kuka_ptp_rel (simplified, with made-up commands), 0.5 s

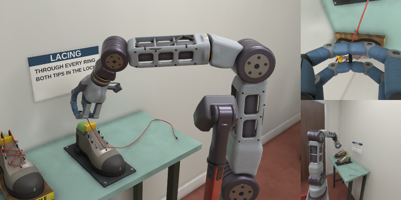R joints -59 -3 97 -17 58 -117, 636 414 263, 45 29 -84, -89 6 -46, 0, tips 19 -7 127, 18 4 127, -18 6 131, -18 -8 131. Torso joints 174. Base. Camera -189 696 697, 76 -51 -41, -55 -84 2

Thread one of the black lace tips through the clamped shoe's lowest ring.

PTP_REL {A1 1.06, A2 3.03, A3 -18.09, A4 10.86, A5 3.98, A6 -1.33}
GRIP(1.3)
SET_thumb({thumb_x 0.0, thumb_y -14.6, thumb_z 9.5})
SET_index({index_x 0.0, index_y 20.9, index_z 14.7})
SET_middle({middle_x 0.0, middle_y 19.0, middle_z 15.9})
SET_ring({ring_x 0.0, ring_y -19.8, ring_z 15.9})
